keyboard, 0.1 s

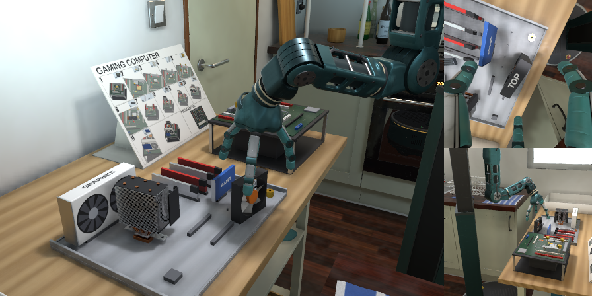R 66 364 715, -5 100 3, 74 6 -67, 148, tips 0 -85 153, 72 42 153, -72 42 153. Base. Camera 488, 0 41 91, 100 0 0

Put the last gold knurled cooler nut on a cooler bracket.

> thumb 0 2 1
